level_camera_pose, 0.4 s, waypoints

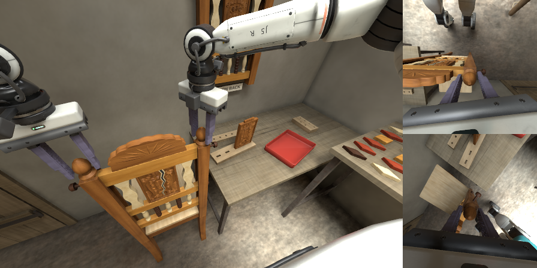R 1 318 351, 0 100 0, 76 0 -65, 48. L -306 318 226, 0 100 0, -85 0 -53, 48. Base. Head -20 41. Camera 697, 0 66 75, 100 0 0
R500580338500600500576500435048 L424579307500600500415500447048 B500500500 E500500

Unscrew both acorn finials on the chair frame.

R500579338500600500509500400025 L423579307500600500402500521025
